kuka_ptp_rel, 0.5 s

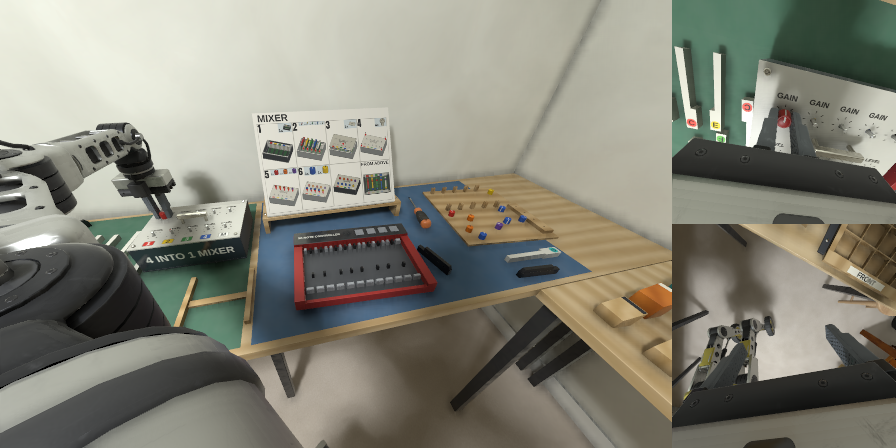R joints 34 101 -14 119 -71 103 -153, 293 -408 246, 0 0 -100, 0 -100 0, 110. L joints 86 96 -92 42 -85 86 -3, 192 764 103, 0 1 -100, 78 -62 0, 18. Torso joints 394. Base. Head 40 37. Camera 106 54 461, 61 51 -60, 64 -77 0

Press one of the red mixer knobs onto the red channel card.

R: PTP_REL {A1 0.96, A2 0.81, A3 -1.74, A4 -0.05, A5 0.19, A6 -0.96, A7 -0.72}
L: PTP_REL {A1 0.52, A2 0.85, A3 2.22, A4 1.37, A5 -2.02, A6 1.69, A7 0.71}
L: GRIP(30.2)
